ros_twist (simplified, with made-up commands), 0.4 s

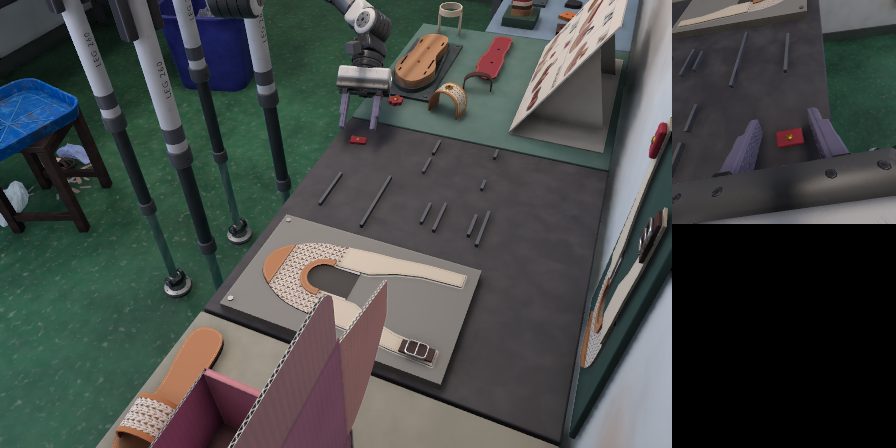R 514 34 826, 32 -73 -60, -91 -41 0, 54. Base. Camera 1099 -760 1485, -46 55 -69, 80 60 -5

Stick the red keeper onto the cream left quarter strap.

twist: {linear: {x: 0.000, y: 0.002, z: 0.000}, angular: {x: 0.00, y: 0.00, z: 0.00}}
gripper: {position: 0.054}
cmd_vel: {linear: {x: 0.000, y: 0.000}, angular: {z: 0.000}}
